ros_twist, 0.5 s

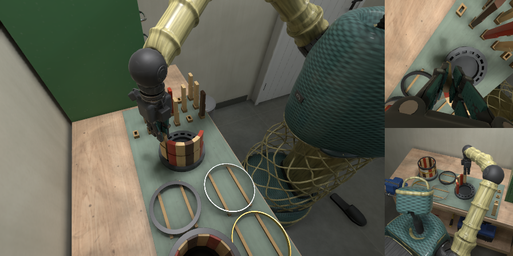R 759 170 185, 0 0 -100, -76 -65 0, 13. Base. Camera 691 562 653, -6 -65 -76, -100 8 1

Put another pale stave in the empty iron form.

twist: {linear: {x: -0.009, y: 0.005, z: -0.003}, angular: {x: 0.00, y: 0.00, z: 0.00}}
gripper: {position: 0.007}
cmd_vel: {linear: {x: 0.000, y: 0.000}, angular: {z: 0.000}}
